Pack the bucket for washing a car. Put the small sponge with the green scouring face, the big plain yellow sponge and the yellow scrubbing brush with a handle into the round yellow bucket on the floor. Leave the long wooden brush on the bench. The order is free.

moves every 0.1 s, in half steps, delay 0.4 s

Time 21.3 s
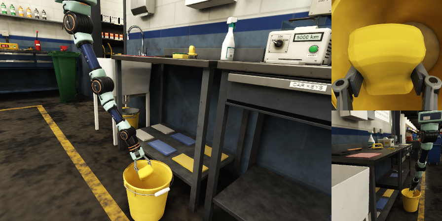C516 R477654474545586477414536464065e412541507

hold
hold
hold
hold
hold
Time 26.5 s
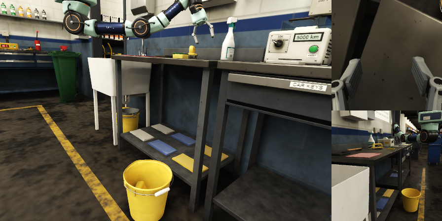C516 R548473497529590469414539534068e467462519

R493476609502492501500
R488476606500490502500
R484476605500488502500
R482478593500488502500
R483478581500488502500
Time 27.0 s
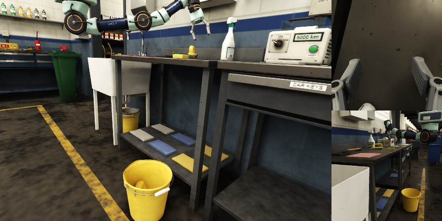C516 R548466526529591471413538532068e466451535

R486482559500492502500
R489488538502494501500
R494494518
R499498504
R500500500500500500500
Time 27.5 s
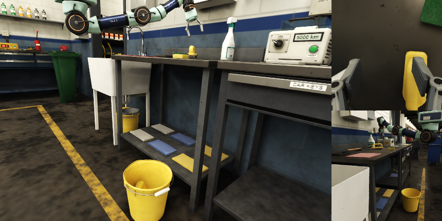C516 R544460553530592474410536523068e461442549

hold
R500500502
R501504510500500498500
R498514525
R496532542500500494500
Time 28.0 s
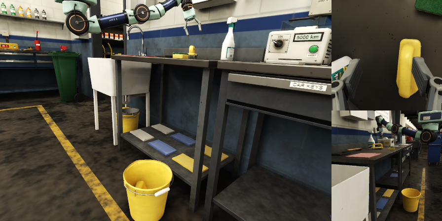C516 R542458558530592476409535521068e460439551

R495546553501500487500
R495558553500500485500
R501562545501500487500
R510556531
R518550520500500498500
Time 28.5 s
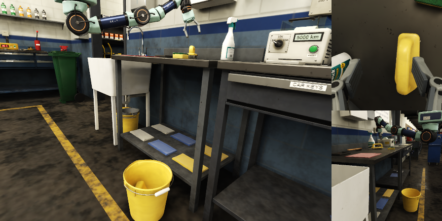C516 R542461564532591476410538521068e460445555

R518538512
R515532509
R510522506
R505512505
R503506503
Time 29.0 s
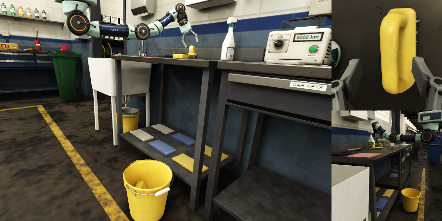C516 R543476574540588476413545521068e459463561

hold
hold
hold
R500500500500500500460
R500500500500500500460
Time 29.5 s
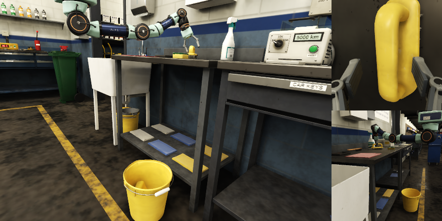C516 R546482576540588476413545521068e459463561

R500500500500500500460
R500500500500500500460
R500500500500500500460
R500500500500500500472
hold
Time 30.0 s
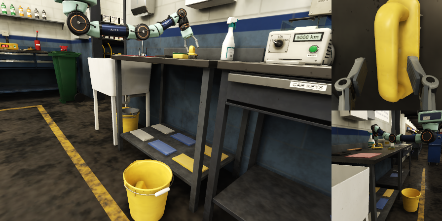C516 R546482576540588476413545521049e459463561

hold
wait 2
R498482490500502502500
R496464476499506504500
R498448451499510504500
R500442428497514505500
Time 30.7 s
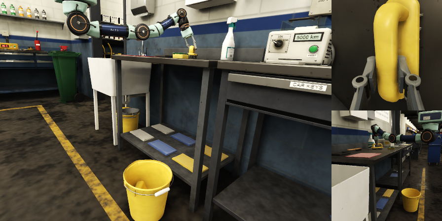C516 R546482576540588476413545521024e459463561

R498444412497516505500
R498448402499518504500
R499454397501518504500
R499460397499518502500
R497466398498516500500
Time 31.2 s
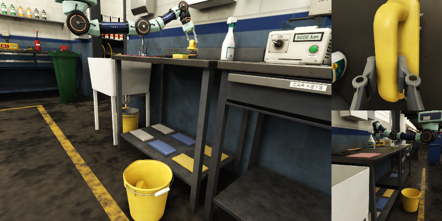C516 R545472566536589473414543527024e460454557

R496468396500516500500
R498472393502516500500
R496476394502516500500
R493480392501516498500
R492484395500514498500
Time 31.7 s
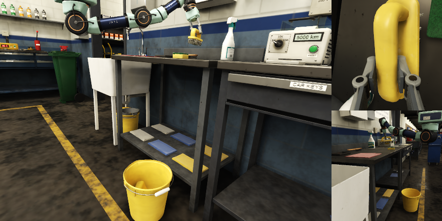C516 R545460538529590467418541540024e464446543

R491488391500514498500
R491492391501514496500
R489498391501512496500
R487502392501512496500
R484510397501512496500
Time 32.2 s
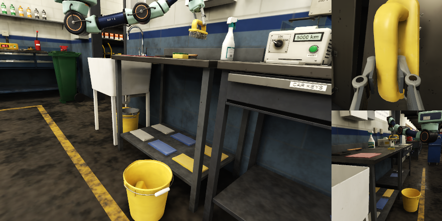C516 R544454508525590465425541552024e465442527

R480518396501514496500
R475528395501514496500
R473534402501512496500
R469546409499510496500
R467556418499510496500
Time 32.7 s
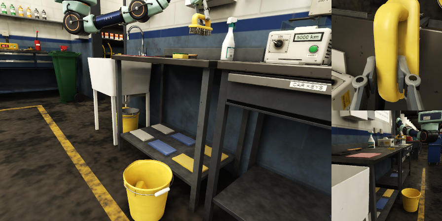C516 R541454479524590464434542562024e464444510

R462570425501510498500
R459576438501508498500
R459584451501506498500
R455592462501504498500
R456596474500504498500
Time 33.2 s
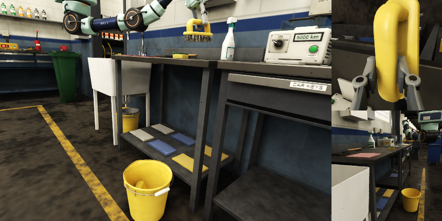C516 R533466452524589462443545569024e462459495

R457600484500502498500
R457600494501500498500
R459600502
R461602508502500500500
R462602514502498500500
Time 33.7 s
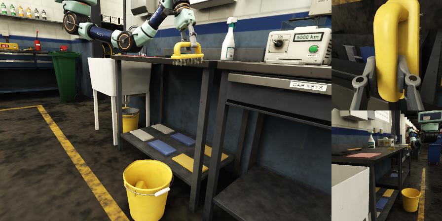C516 R522489439524589462448546572024e454486487

R461602518504498499500
R462602520504496499500
R465598523501496498500
R466600527501496498500
R467598531504494499500
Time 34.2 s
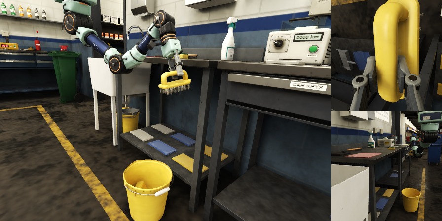C516 R510517440527589463448546572024e442512490

R467598531504494499500
R467600531504494499500
R467596533502494500500
R470600537502494500500
R472596536503494497500
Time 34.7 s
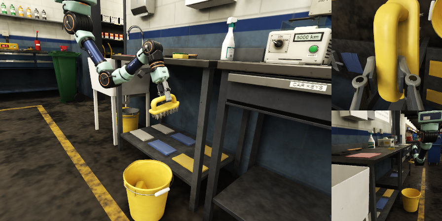C516 R501544447530589466446545571024e425531498

R472600536503492497500
R470600537504492499500
R473600538504492499500
R476598537501492498500
R476600535501492498500
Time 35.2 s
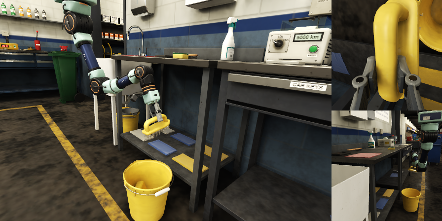C516 R492572456533590470443544570024e409542508

R476600535501492498500
R480598534501492498500
R482600534501492498500
R481602532501492498500
R483602529501494498500
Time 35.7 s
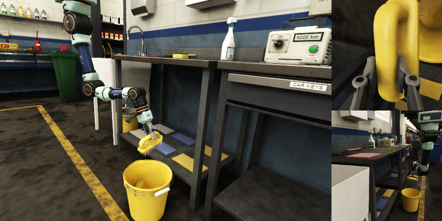C516 R485600466536590475438543566024e396547515

R486602526501494498500
R491602521501494498500
R493594514500496498500
R496586509499498496500
R500560506
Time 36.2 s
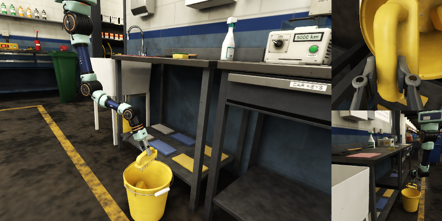C516 R479628474539590479435543562024e392548518

R499538502
R500518500
hold
hold
hold
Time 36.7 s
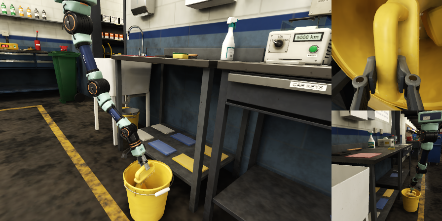C516 R477653478543588480434545560024e407544511

R502500500498500499540
R502500500498500499540
R500500500500500500540
R498500500502500501537
hold
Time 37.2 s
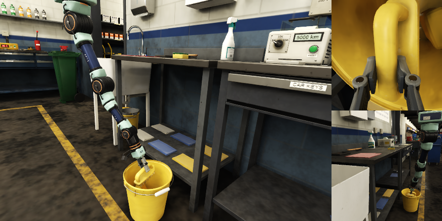C516 R477655478542589480434545560024e412541509

hold
hold
hold
hold
hold
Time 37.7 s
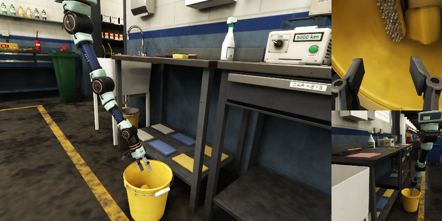C516 R477655478542588480434545560068e413541509

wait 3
R500496500e502494500
R500488500e502486500
R500476500e502476500
R500466500e502466500
R500458500e493464504
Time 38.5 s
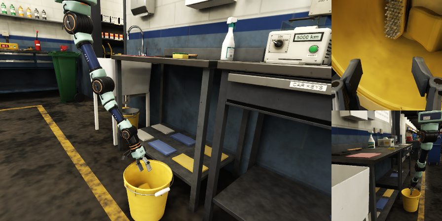C516 R477655478542588480434545560068e413541509

R500452500e472474513
R498450500e469476516
R498454500e484468508
R502458500e496460501
R502460500e500460500
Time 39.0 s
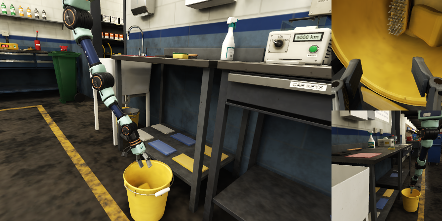C516 R477648478542588480434545560068e412534509

R500462500e504458499
R498462500e500460500
R500462500e500460500
R500462500e504458499
R500460500e498462500
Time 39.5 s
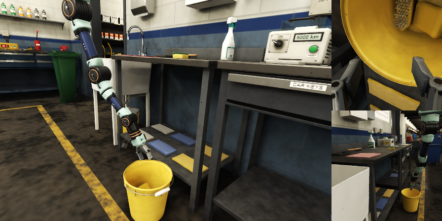C516 R477635478542588480434545560068e408525511

R500460500e500460500
R498460500e502458500
R502460500e500460500
R500462500e502460500
R500462500e504458499
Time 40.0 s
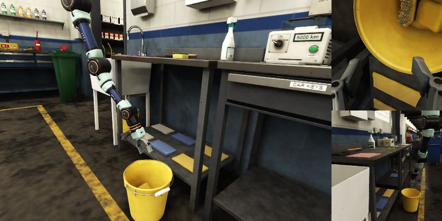C516 R477624478542588480434545560068e408514511

R500458500e498460500
R500458500e497460503
R498462500e500460500
R500464500e506460499
R502460500e502460500
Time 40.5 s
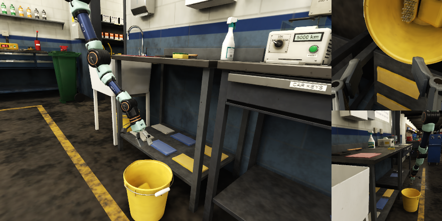C516 R477613478542588480434545560068e408503511

R500462500e506456499
R498470500e526446487
R500480500e533452483
Re518476491
R500498500
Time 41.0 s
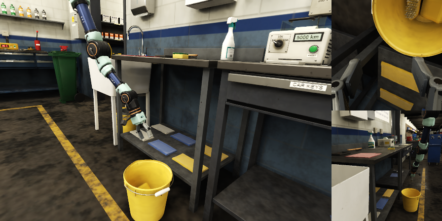C516 R477602478542588480434545560068e408492511

hold
hold
hold
R502484501500498500518
R505464505
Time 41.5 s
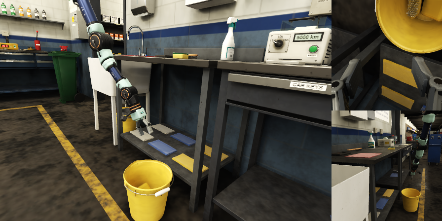C516 R477598478542588480434545560068e412484509

R507438513502496501500
R514414515502496501500
R517402516504496501500
R517396516508494500500
R519394516510494499500
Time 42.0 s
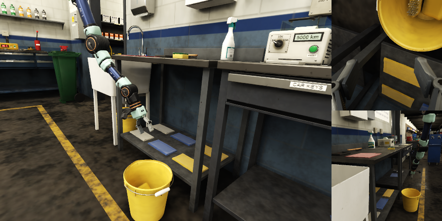C516 R477594479542589481434545560079e405487512

R519392516512494497500
R519396518512494497500
R519392518512494499500
R521392519512494499500
R521396519514494498500
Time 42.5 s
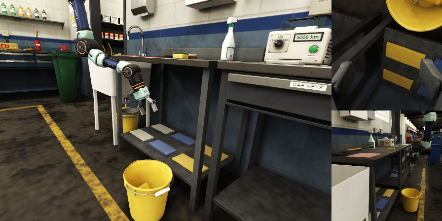C516 R481567483542590488431541559086e390491520

R521394519515494500500
R521396519513494501500
R524394523515492500500
R525396525515492502500
R529396526515492502500
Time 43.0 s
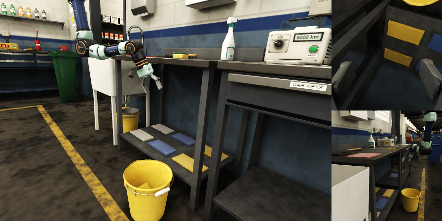C516 R486538489544590500428536560086e390491519

R533398531515490502500
R539404538515488502500
R547408546515486502500
R556422556513484501500
R561432563510482499500
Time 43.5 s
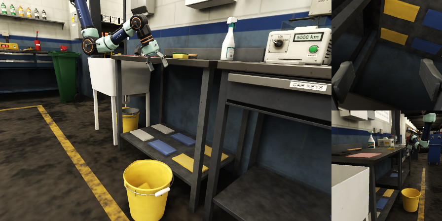C516 R492509495543589513425528560086e402488514

R561444563508484498500
R554458556505488497500
R540472543503490497500
R528482530501494498500
R514492515501498498500
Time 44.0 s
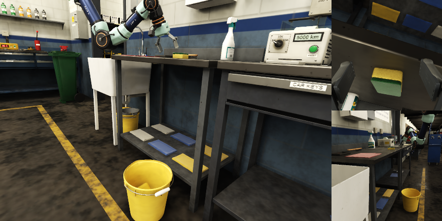C516 R505487509539587529417521552086e422479511

hold
hold
hold
R507502511503500503500
R514508521504502509500
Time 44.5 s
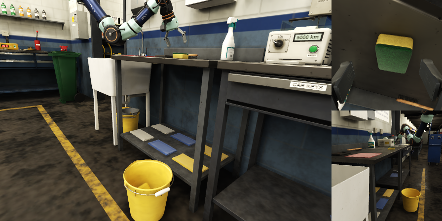C516 R515480519539586534414521546086e431474513

R518514529508502516500
R519522532510502522500
R518532530509502520500
R516538529507502513500
R510538524503502505500
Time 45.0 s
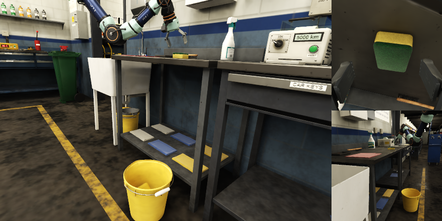C516 R516481521536586535413517547086e432473514

R509534520
R507524513
R506514509
R503508503500500500500
hold
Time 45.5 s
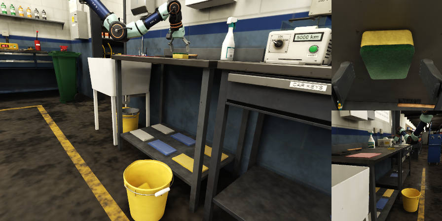C516 R520489529523588541413501549086e437469516

hold
hold
R500500500500500500464
hold
hold
